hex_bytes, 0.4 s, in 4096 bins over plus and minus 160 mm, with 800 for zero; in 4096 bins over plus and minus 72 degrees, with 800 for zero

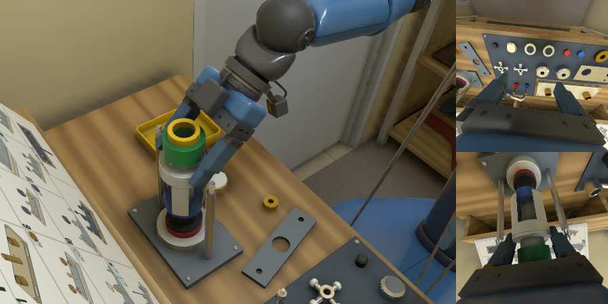R -27 524 465, -56 71 -44, 62 0 -79, 69. L 337 519 306, -23 96 -15, 54 0 -84, 94. Base. Camera 703, 5 73 68, 100 -6 0

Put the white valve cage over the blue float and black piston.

8B58038B180080080062B800800800800800800000800800800
